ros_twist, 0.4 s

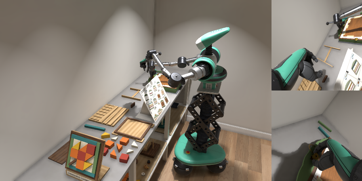R 660 -256 74, 0 0 -100, 20 -98 0, 18, tips 13 29 124, 23 62 125, 6 62 124, -10 42 56, -22 41 51. L 532 238 350, 0 0 -100, -82 57 0, 20, tips 15 -22 124, 15 -71 125, 6 -43 74, -10 -41 66, -21 -39 60. Base. Camera -193 2071 1089, 37 -82 -43, -91 -41 0

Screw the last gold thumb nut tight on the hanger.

right_twist: {linear: {x: 0.000, y: 0.001, z: -0.002}, angular: {x: 0.00, y: -0.01, z: 0.00}}
right_gripper: {position: 0.003}
right_thumb: {thumb_x: 0.000, thumb_y: 0.000, thumb_z: 0.000}
right_index: {index_x: 0.000, index_y: 0.000, index_z: 0.000}
right_middle: {middle_x: 0.000, middle_y: 0.000, middle_z: 0.000}
right_ring: {ring_x: 0.000, ring_y: 0.000, ring_z: 0.000}
right_little: {little_x: 0.000, little_y: 0.000, little_z: 0.000}
left_twist: {linear: {x: 0.000, y: 0.000, z: 0.000}, angular: {x: 0.00, y: 0.00, z: 0.00}}
left_gripper: {position: 0.020}
left_thumb: {thumb_x: 0.000, thumb_y: 0.000, thumb_z: 0.000}
left_index: {index_x: 0.000, index_y: 0.000, index_z: 0.000}
left_middle: {middle_x: 0.000, middle_y: 0.000, middle_z: 0.000}
left_ring: {ring_x: 0.000, ring_y: 0.000, ring_z: 0.000}
left_little: {little_x: 0.000, little_y: 0.000, little_z: 0.000}
cmd_vel: {linear: {x: 0.000, y: 0.000}, angular: {z: 0.000}}
